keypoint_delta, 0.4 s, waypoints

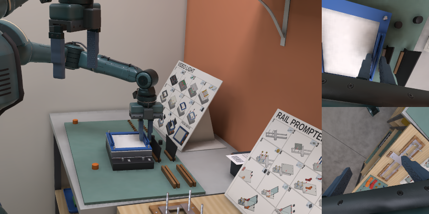R -156 175 869, 0 100 0, 37 0 93, 110. L -31 542 1501, 0 100 0, 98 0 22, 18. Base. Camera 620, 1 28 96, 100 -4 0

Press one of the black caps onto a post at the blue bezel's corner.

R500500500 L502484502508500508489500502 B500500500
